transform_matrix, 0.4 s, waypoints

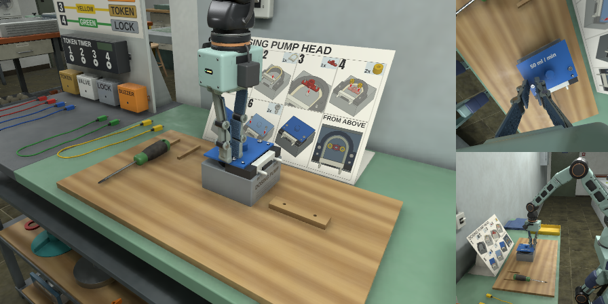R 517 -65 918, 1 0 -100, 98 -20 1, 15. Base. Camera 65 -375 1191, 73 51 -45, 57 -82 0
matrix: 0.199 0.980 0.007 0.517 0.980 -0.199 -0.001 -0.065 0.000 0.007 -1.000 0.918; gripper: 0.015
base: 0.000 0.000 0.000

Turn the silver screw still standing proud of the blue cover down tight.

matrix: -0.673 0.740 0.009 0.510 0.740 0.673 -0.003 -0.067 -0.008 0.005 -1.000 0.917
